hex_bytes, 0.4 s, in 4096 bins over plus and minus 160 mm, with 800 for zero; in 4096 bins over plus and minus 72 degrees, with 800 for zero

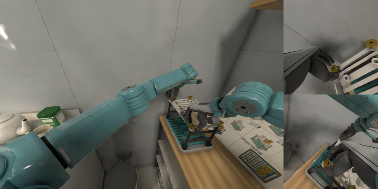R 225 319 297, 1 100 1, -24 0 97, 33, tips 15 23 124, 24 70 126, 7 70 126. L 190 320 526, 0 100 0, 28 0 -96, 32, tips 15 -23 124, 24 -70 126, 6 -70 125. Base. Head 34 29. Camera 508, 0 49 87, 100 0 0

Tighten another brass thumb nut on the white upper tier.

7FF7FD82480C80480BCB38028568008017A78018007A88017FF80881B800800800C768017B980680085880180083C803800800800800800
